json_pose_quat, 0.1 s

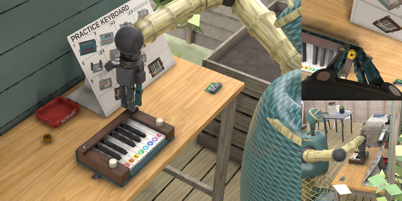R 604 52 88, 0 0 -100, 3 -100 0, 23. Camera -189 1018 1049, 47 -64 -61, -80 -59 0
{"arm": {"position": [0.604, 0.052, 0.088], "rotation": [0.001, 1.000, 0.014, -0.002], "gripper": 0.023}}

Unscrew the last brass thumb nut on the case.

{"arm": {"position": [0.604, 0.051, 0.090], "rotation": [0.000, 0.972, 0.234, -0.003], "gripper": 0.000}}
